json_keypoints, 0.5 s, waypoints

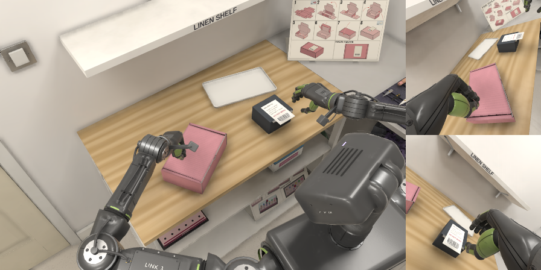R 512 -276 973, 46 6 -89, 87 16 46, 30, tips 15 25 124, 21 69 125, 4 69 125, -12 70 122, -27 72 109. L 523 175 947, -2 -15 -99, -86 50 -6, 0, tips 14 -41 123, 21 -51 126, 4 -50 125, -12 -51 122, -28 -53 109. Base. Camera -134 354 1846, 60 -24 -77, -43 -90 -6
{"right": {"points": [457.7, -284.0, 1079.6, 490.7, -280.2, 961.7, 534.1, -272.5, 984.5], "thumb": [15.0, 24.8, 124.3], "index": [21.3, 69.4, 125.3], "middle": [4.0, 69.3, 125.2], "ring": [-12.3, 70.1, 121.8], "little": [-27.3, 71.8, 109.0]}, "left": {"points": [524.8, 193.5, 1065.1, 513.9, 180.2, 945.9, 531.1, 170.1, 947.1], "thumb": [14.4, -41.3, 123.5], "index": [21.1, -50.9, 125.8], "middle": [3.7, -49.9, 124.7], "ring": [-12.2, -51.0, 121.9], "little": [-27.5, -53.0, 109.4]}, "base": [0.0, 0.0, 0.000]}

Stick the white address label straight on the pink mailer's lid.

{"right": {"points": [459.0, -288.6, 1077.8, 491.8, -284.4, 959.8, 535.3, -276.8, 982.6], "thumb": [15.7, 24.3, 124.4], "index": [21.3, 69.5, 125.3], "middle": [4.0, 68.6, 125.7], "little": [-27.3, 72.3, 109.0]}, "left": {"points": [526.1, 189.0, 1064.9, 515.2, 176.1, 945.7, 532.5, 166.0, 946.9], "thumb": [15.1, -44.3, 122.6], "index": [20.9, -48.3, 124.8], "middle": [4.0, -49.1, 124.6], "ring": [-12.2, -51.4, 121.1], "little": [-27.6, -53.6, 109.4]}, "base": [-0.2, 1.4, -0.004]}
